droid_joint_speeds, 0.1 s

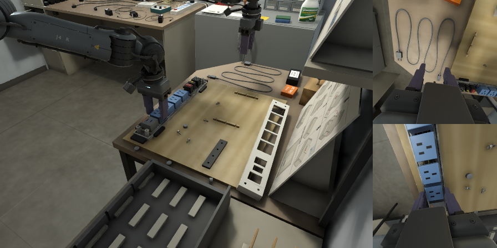R joints -24 26 -40 109 -9 -74 -35, 162 -129 54, 0 0 -100, 100 0 0, 47. L joints -21 -3 9 115 6 -93 -15, 302 298 143, 0 0 -100, 0 -100 0, 47. Torso joints 647. Base. Camera 594 -638 531, -41 66 -63, 86 51 -3

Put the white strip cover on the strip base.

[-0.15, 0.00, 0.16, 0.34, -0.11, -0.23, -0.01, 0.50, 0.00, 0.00, 0.00, 0.00, 0.00, 0.00, 0.00, 0.50, 0.000, 0.000, 0.000, 0.00]
